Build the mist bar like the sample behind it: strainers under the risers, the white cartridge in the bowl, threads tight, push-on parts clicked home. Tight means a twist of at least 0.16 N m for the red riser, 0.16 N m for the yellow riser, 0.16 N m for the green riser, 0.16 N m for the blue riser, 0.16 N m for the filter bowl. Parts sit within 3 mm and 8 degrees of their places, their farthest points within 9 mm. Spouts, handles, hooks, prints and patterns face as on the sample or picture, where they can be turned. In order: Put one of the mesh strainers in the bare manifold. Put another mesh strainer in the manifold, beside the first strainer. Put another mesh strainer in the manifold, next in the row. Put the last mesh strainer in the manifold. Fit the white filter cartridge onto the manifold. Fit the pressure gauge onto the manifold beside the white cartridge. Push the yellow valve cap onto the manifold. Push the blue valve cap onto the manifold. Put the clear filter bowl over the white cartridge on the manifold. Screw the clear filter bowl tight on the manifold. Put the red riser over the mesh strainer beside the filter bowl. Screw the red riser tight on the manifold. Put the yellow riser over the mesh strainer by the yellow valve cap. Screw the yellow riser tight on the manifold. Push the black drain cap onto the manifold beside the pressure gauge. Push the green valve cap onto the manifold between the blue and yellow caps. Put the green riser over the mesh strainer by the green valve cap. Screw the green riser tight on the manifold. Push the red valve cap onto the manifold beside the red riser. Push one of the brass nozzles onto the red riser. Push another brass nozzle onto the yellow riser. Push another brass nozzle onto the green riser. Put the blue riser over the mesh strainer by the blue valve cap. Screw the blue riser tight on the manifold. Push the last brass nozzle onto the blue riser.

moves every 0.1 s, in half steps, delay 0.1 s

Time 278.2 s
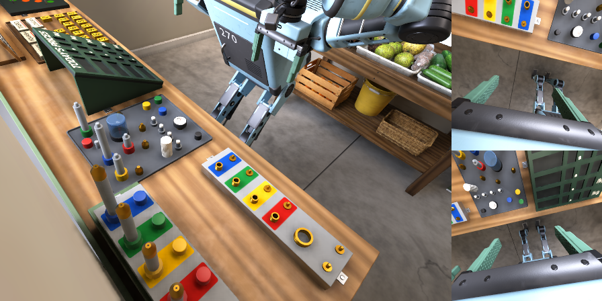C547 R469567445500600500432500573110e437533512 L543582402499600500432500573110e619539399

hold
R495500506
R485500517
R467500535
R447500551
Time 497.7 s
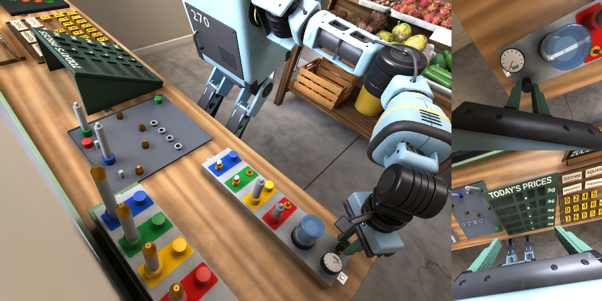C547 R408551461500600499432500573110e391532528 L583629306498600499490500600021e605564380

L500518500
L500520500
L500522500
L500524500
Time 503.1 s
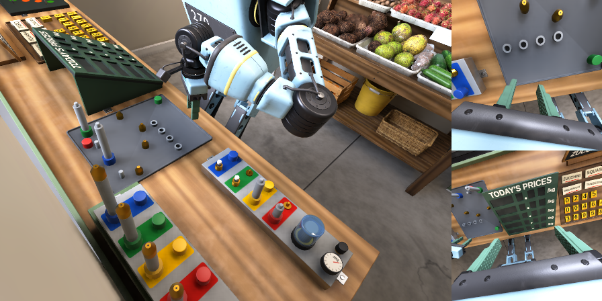C547 R408551461500600500432500573110e390532528 L489623404500600500468500595042e553584364

L425518576500494500500e385500510
L425520576500494500500e388510521
L427522577502496501500e393520533
L428524575502496501500e400508537
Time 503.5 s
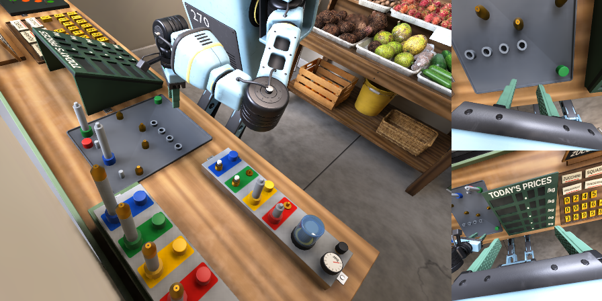C547 R408551461500600499432500573110e391532528 L473627420500600500464500593042e529586369

L435528570500496500500e409496537
L448524552499496502500e434498532
L467522533e462508521
L486518515
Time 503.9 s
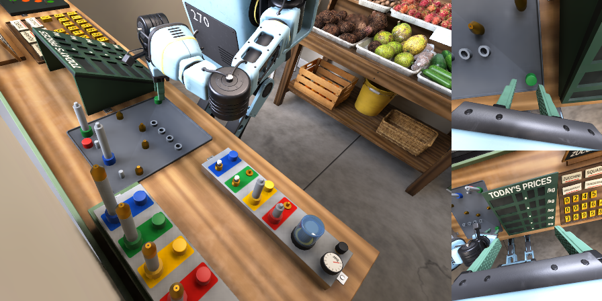C547 R408551461500600499432500573110e391532528 L462632431500600499461501592042e515586375

L497512505
L500508500
hold
L501504498
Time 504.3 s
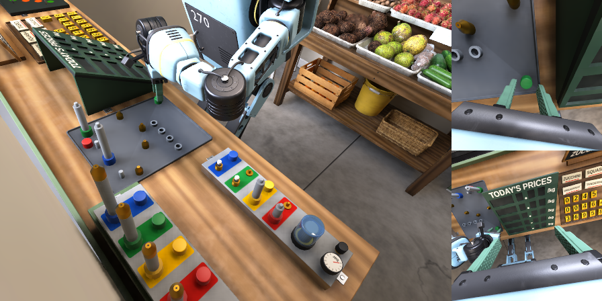C547 R408551461500600499432500573110e391532528 L461635432500600500461500592042e513588376

hold
hold
hold
L498510499
L499518497
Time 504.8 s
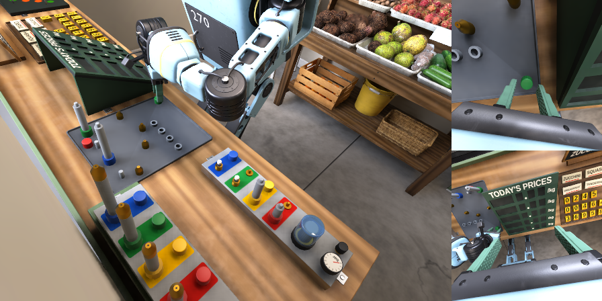C547 R408551461500600499432500573110e391532528 L461636432500600500461500592042e514588376

L501516498
L498510499
hold
L500502500
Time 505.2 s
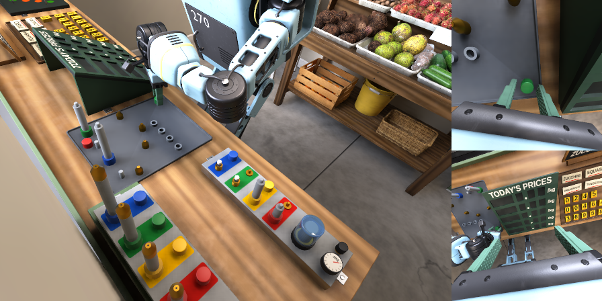C547 R408551461500600499432500573110e391532528 L461638432500600500461500592042e514589377

L502500501500500500474
hold
hold
hold
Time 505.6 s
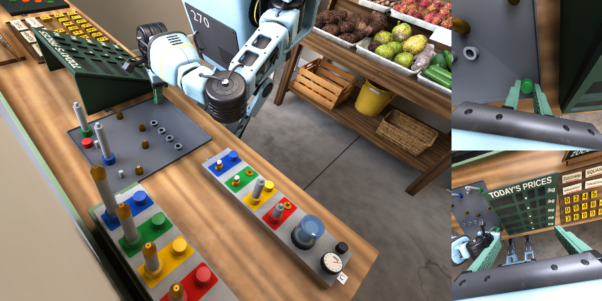C547 R408551461500600499432500573110e391532528 L461638432500600500461500592025e514589376

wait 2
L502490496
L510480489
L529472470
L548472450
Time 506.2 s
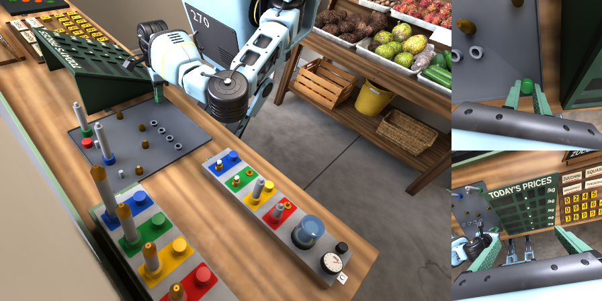C547 R408551461500600499432500573110e390532528 L464635429500600500461500592025e517588374

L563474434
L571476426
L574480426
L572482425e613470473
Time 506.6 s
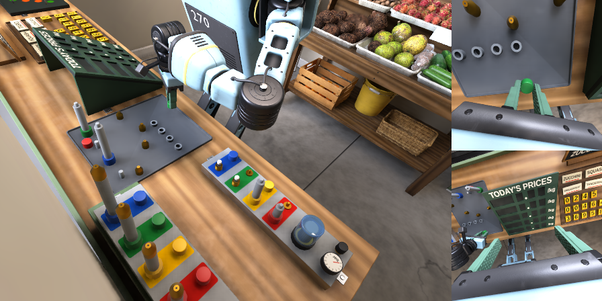C547 R408551461500600499432500573110e390532528 L478630414499600500461500592026e538583366

L573484423e618468480
L574484421e620468490
L575488424
L573486423
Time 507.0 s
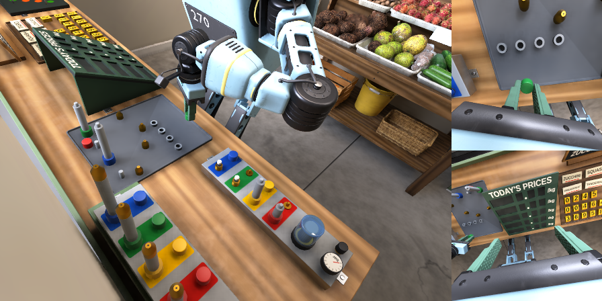C547 R408552461500600499432500573110e390532528 L494626398499600500461500592025e564577363

L575486424
L575488424500498500500
L575488424
L573490423
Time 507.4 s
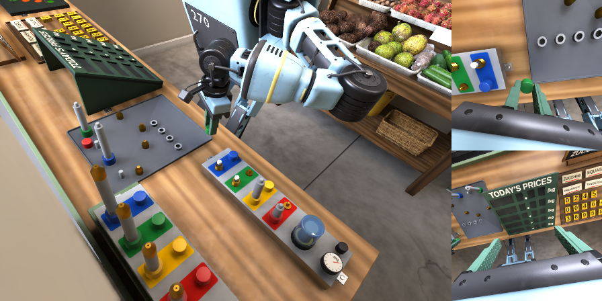C547 R408551461500600499432500573110e390532528 L511624381499600500461500592025e587570369

L573490423
L574492421
L575496424
L570502428
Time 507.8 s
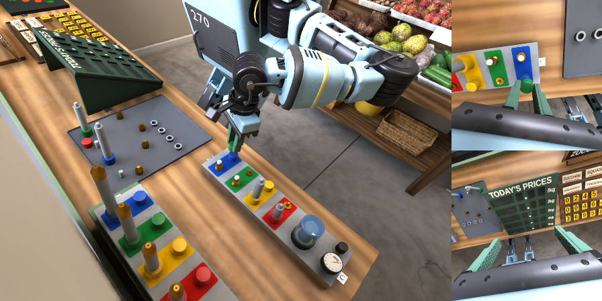C547 R408551461500600499432500573110e390532528 L527622365499600500461499592025e603564378

L553508444
L533514465
L515514483
L503512495
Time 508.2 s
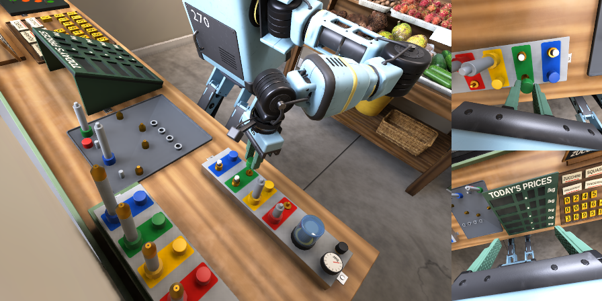C547 R408551461500600499432500573110e390532528 L535624356499600500461500592025e608562382

L500508500
L499506502
hold
L500502500
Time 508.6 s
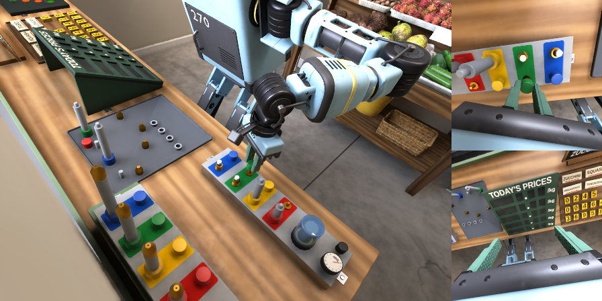C547 R408551461500600499432500573110e390532528 L535626356499600500461500592025e608563382

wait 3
L500502500
L500504500
L500508500
L500510500
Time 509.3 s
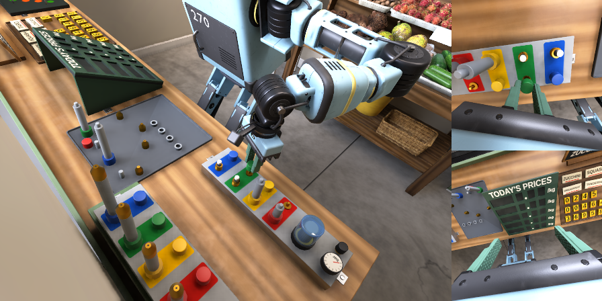C547 R408551461500600499432500573110e391532528 L535627356499600500461500592025e608563382

L500512500
L500512500
L500514500
L500516500
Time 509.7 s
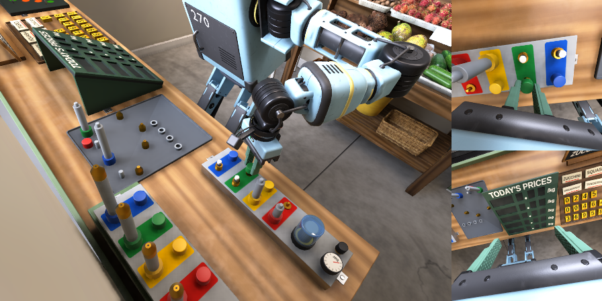C547 R408551461500600499432500573110e391532528 L535629356499600500461500592025e607563381

L500518500
L500518500
L500518500
L500520500
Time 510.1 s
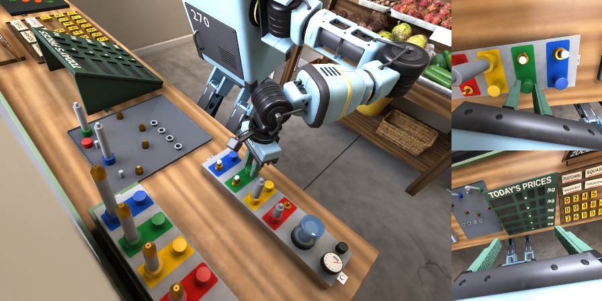C547 R408551462500600499432500573110e391532528 L535631356499600499460501592025e607563381

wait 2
L500524500
L500526500
L502526501
hold
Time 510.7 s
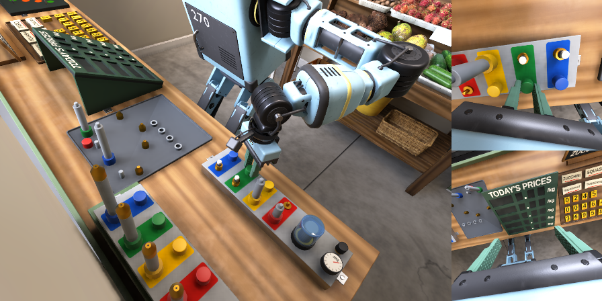C547 R408551462500600499432500573110e390532528 L535631356499600499460501592025e607563381

hold
L500518500
L500510500
L500504500
L500498500
L500496500
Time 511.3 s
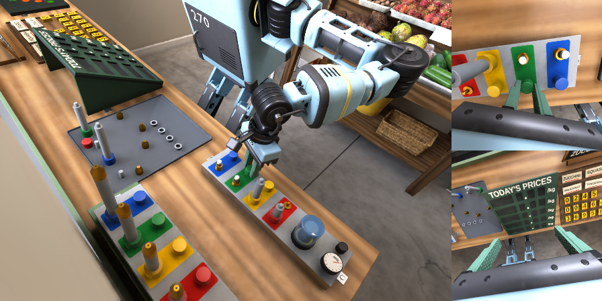C547 R408551461500600499432500573110e390532528 L535631356499600499460500592025e607563381

hold
hold
L500500500
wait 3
L500500500500500500511
hold
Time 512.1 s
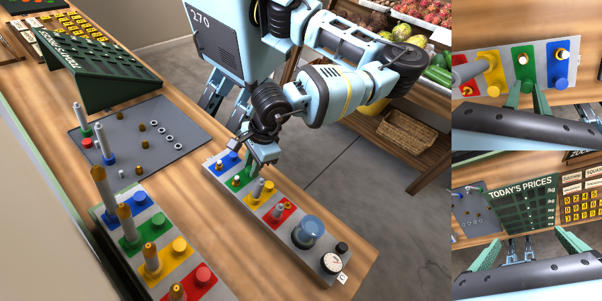C547 R408551461500600499432500573110e391532528 L535631356499600499460501592025e607563381

hold
hold
hold
hold
hold
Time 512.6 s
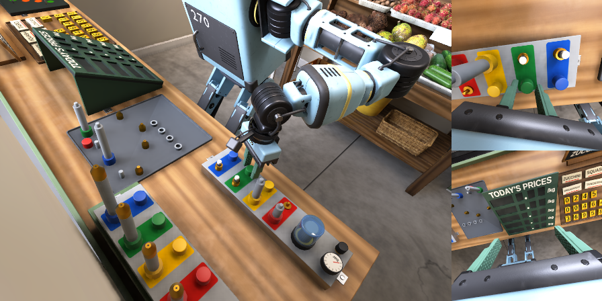C547 R408551461500600499432500573110e391532528 L535631356499600499460500592036e607563381

hold
L499486502
L496470503
L481450506500494500500
L461440509501488498500
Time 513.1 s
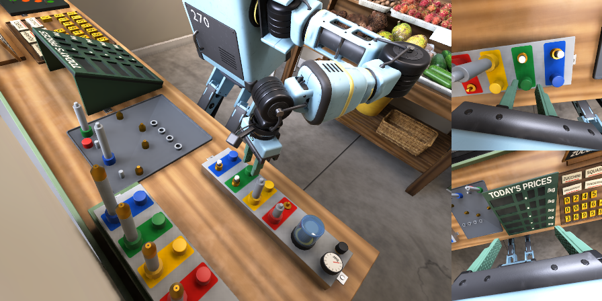C547 R408551461500600499432500573110e391532528 L533625357499600499459500591036e607563381

L435446518503482499500
L415458522502476501500
L404470525500474500500
L399480527500472500500
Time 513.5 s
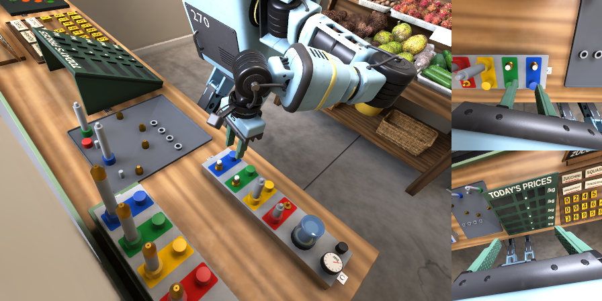C547 R408551461499600499432500573110e391532528 L517615361499600500445499583036e593568372

L398486528500472500500
L399490527500472500500e397516465
L399492527500472500500e395510473
L399492527500470500500e396512480
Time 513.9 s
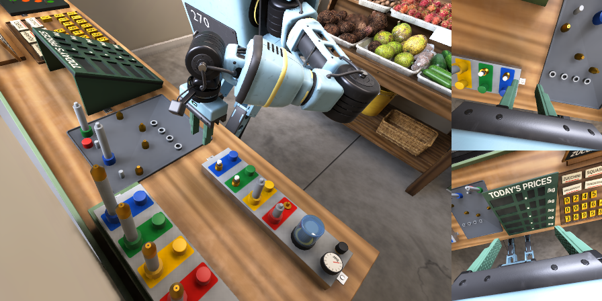C547 R408551461500600500432500573110e391532528 L495612367500600500429499570036e571572364

L399490527500470500500e392506487
L399492527500472500500
L398490528499472502500
L398492528499472502500
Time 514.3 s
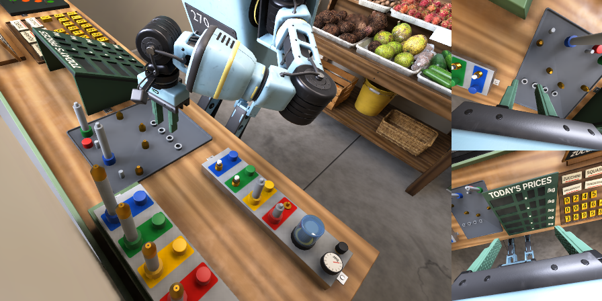C547 R408551461499600499432500573110e391532528 L473610373500600501415499553036e547573363

L399492527500472500500e401484514
L399494527500472500500e405472519
L399492527499472502500e406476526
L400494528499472502500
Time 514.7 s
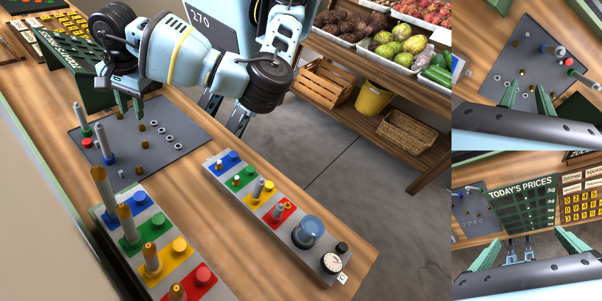C547 R408551461499600499432500573110e391532528 L454609378500600501407500537036e531570365

L399492527499470502500
L399494527500472500500
L399496527500472500500
L404500525499474502500
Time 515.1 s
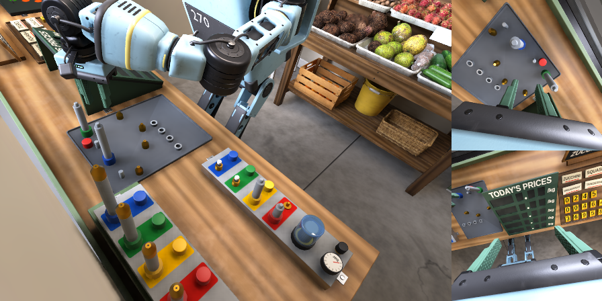C547 R408551461499600499432500573110e391532528 L429607385500600501401500513036e504567378

L427502519499480502500
L453506512499486502500
L478510504
L493512501
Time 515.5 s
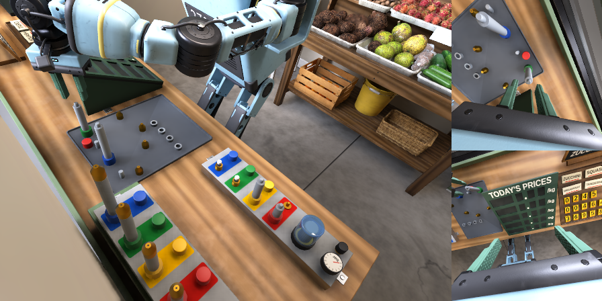C547 R408551461500600499432500573110e391532528 L418608388500600501400500502036e494566387

L499510497
hold
L500502500
L500502500
hold
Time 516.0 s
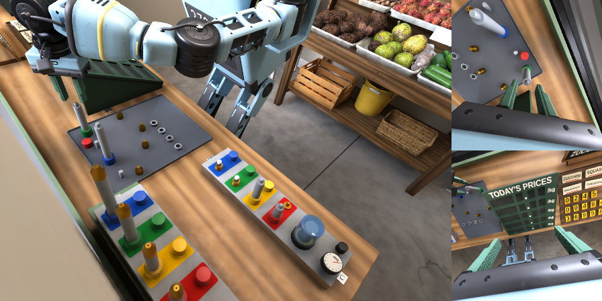C547 R408551461500600499432500573110e391532528 L418610388499600501400499502036e494567387

hold
hold
L500512500
L500524500
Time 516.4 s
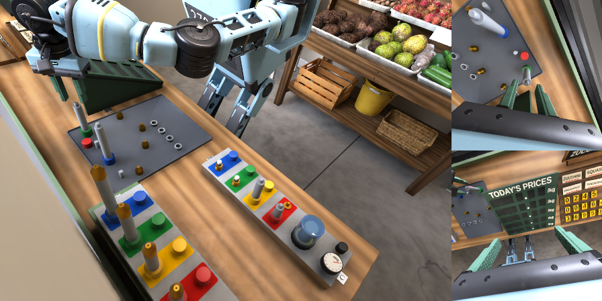C547 R408551461500600499432500573110e391532528 L418611387499600501400499502036e494567387

L501534498e504512497
L501536498e504512497
L500538500
L501536503
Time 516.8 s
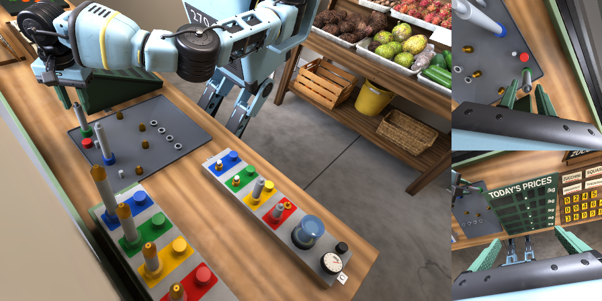C547 R408551461500600499432500573110e390532528 L418618387499600501400499502036e495570386

L500526500
L500514500
L500506500
hold
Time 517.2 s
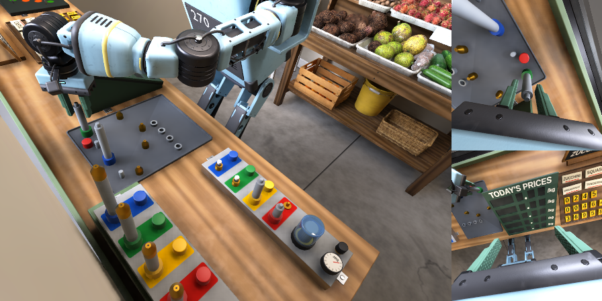C547 R408551461500600499432500573110e391532528 L418622387499600501400499502036e495573387

L500500500500500500475
hold
hold
hold
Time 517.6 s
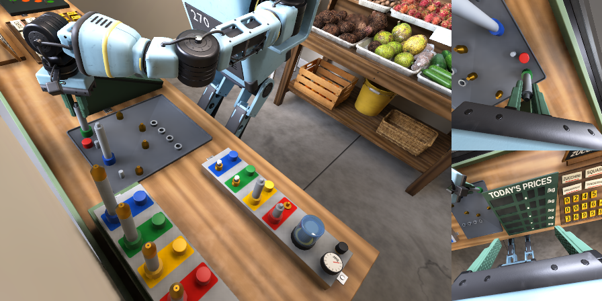C547 R408551461500600499432500573110e391532528 L418622387499600501400499502019e495573387

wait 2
L500488500
L500474500
L503462499500498500500
L511458497500496500500
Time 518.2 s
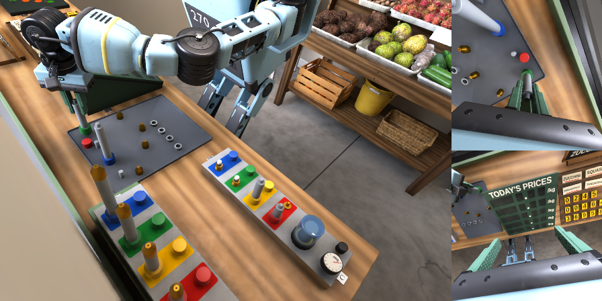C547 R408551461500600499432500573110e391532528 L418618387499600501400499501019e495570386

L537460485500488500500
L565470475500478500500e559492447
L584480467501470498500e578498439
L594482465501468498500e586502443
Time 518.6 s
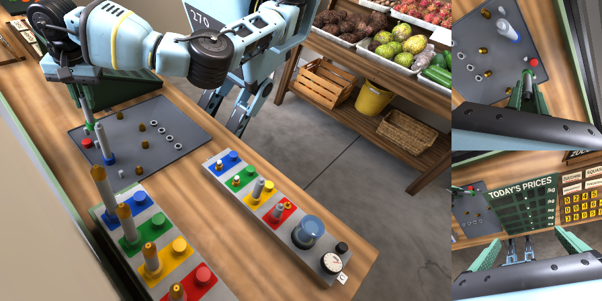C547 R408552461500600499432500573110e390532528 L427611384499600500401499490019e502569380

L597484464503466499500e592506448
L598488463502466501500e593506454
L600492463501466498500e594506461
L598490463501466498500e595502468
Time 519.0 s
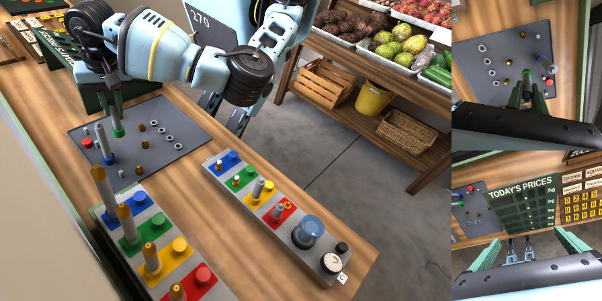C547 R408552461500600499432500573110e390532528 L451608375499600501407499463019e526570367

L598490463501466498500
L598492463501466498500
L598494463500466500500
L598494463500466500500
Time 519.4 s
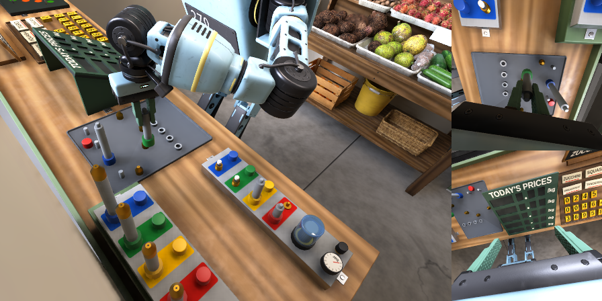C547 R408551461500600499432500573110e390532528 L469606368499600501418500443019e542570363

L597492464501466498500
L597494464501466498500
L598494463500466500500e596486511
L598494463500466500500e599482517
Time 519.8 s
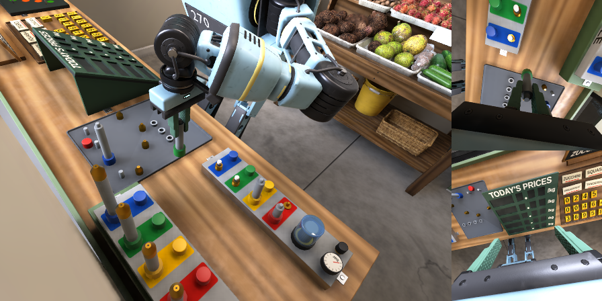C547 R408551461500600499432500573110e390532528 L493605359499600501437500422019e568569363

L598494463500466500500
L597496464501466498500
L597498464501466498500
L592500466498468499500
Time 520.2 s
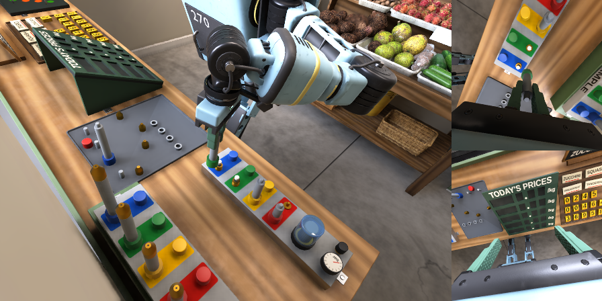C547 R408551461500600499432500573110e390532528 L514604351499600501459500409019e588566369

L570502473498476499500
L545506483500484500500
L521510490
L506510496
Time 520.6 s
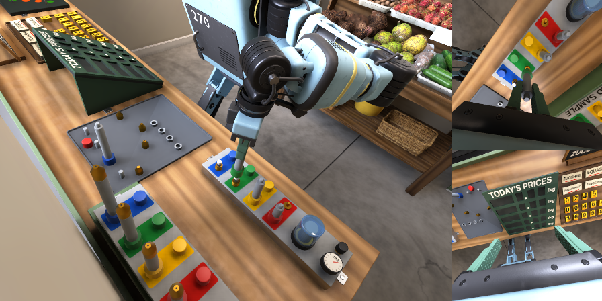C547 R408551461500600499432500573110e391532528 L525605347499600500471500404019e596565373

L500508500
L499506502
hold
hold
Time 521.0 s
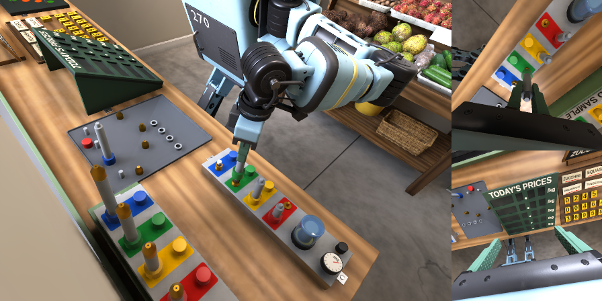C547 R408551461500600499432500573110e390532528 L525607347499600500471500404019e597565374

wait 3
L501502498
L501506498
L500508500
L500510500
L500510500
